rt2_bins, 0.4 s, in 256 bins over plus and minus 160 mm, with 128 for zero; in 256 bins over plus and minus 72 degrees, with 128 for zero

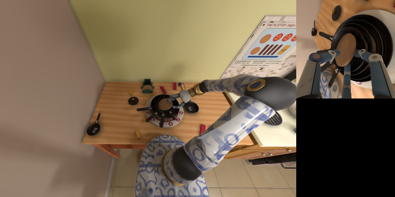R 447 -17 116, 1 73 -68, 0 -68 -73, 37, tips 0 -25 146, 22 17 147, -20 18 145. Base. Head 0 52. Camera 15 151 707, 62 0 -78, 0 -100 0

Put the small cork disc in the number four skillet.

0 128 119 132 106 128 128 174 128 128 128 131 125 128 119 119 130 128 128 128 128 128
